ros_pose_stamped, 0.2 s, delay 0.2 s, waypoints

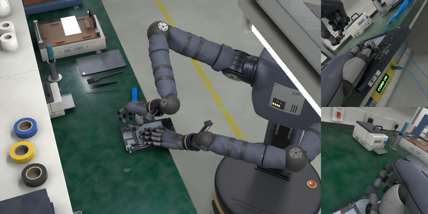R 451 -515 867, 25 -32 -92, -20 -94 27, 6, tips 18 32 107, 18 61 108, 7 45 63, -10 42 56, -22 42 51. L 408 -379 760, 3 -40 -92, -4 91 -40, 30, tips 55 -104 74, 27 -143 97, 4 -153 102, -18 -145 97, -40 -123 85. Camera 1495 156 2207, -63 -32 -71, -44 90 -1
right_pose: {position: {x: 0.4510, y: -0.5149, z: 0.8674}, orientation: {x: 0.975, y: -0.079, z: 0.140, w: 0.151}}
right_gripper: {position: 0.0060}
right_thumb: {thumb_x: 0.0177, thumb_y: 0.0319, thumb_z: 0.1066}
right_index: {index_x: 0.0183, index_y: 0.0605, index_z: 0.1080}
right_middle: {middle_x: 0.0065, middle_y: 0.0453, middle_z: 0.0627}
right_ring: {ring_x: -0.0101, ring_y: 0.0423, ring_z: 0.0562}
right_little: {little_x: -0.0218, little_y: 0.0416, little_z: 0.0515}
left_pose: {position: {x: 0.4078, y: -0.3792, z: 0.7604}, orientation: {x: -0.022, y: 0.978, z: -0.205, w: 0.009}}
left_gripper: {position: 0.0297}
left_thumb: {thumb_x: 0.0554, thumb_y: -0.1037, thumb_z: 0.0741}
left_index: {index_x: 0.0269, index_y: -0.1433, index_z: 0.0967}
left_middle: {middle_x: 0.0044, middle_y: -0.1534, middle_z: 0.1019}
left_ring: {ring_x: -0.0177, ring_y: -0.1447, ring_z: 0.0973}
left_little: {little_x: -0.0401, little_y: -0.1232, little_z: 0.0848}

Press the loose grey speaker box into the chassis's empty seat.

right_pose: {position: {x: 0.4394, y: -0.5294, z: 0.8524}, orientation: {x: 0.969, y: -0.212, z: 0.083, w: 0.092}}
right_gripper: {position: 0.0000}
right_thumb: {thumb_x: 0.0182, thumb_y: 0.0350, thumb_z: 0.1046}
right_index: {index_x: 0.0191, index_y: 0.0552, index_z: 0.1056}
right_middle: {middle_x: 0.0065, middle_y: 0.0445, middle_z: 0.0624}
right_ring: {ring_x: -0.0106, ring_y: 0.0418, ring_z: 0.0567}
right_little: {little_x: -0.0210, little_y: 0.0403, little_z: 0.0527}
left_pose: {position: {x: 0.4089, y: -0.3765, z: 0.7463}, orientation: {x: -0.028, y: 0.984, z: -0.176, w: 0.003}}
left_gripper: {position: 0.0143}
left_thumb: {thumb_x: 0.0551, thumb_y: -0.1043, thumb_z: 0.0742}
left_index: {index_x: 0.0269, index_y: -0.1398, index_z: 0.1010}
left_middle: {middle_x: 0.0044, middle_y: -0.1314, middle_z: 0.1202}
left_ring: {ring_x: -0.0185, ring_y: -0.1430, ring_z: 0.0992}
left_little: {little_x: -0.0398, little_y: -0.1223, little_z: 0.0854}
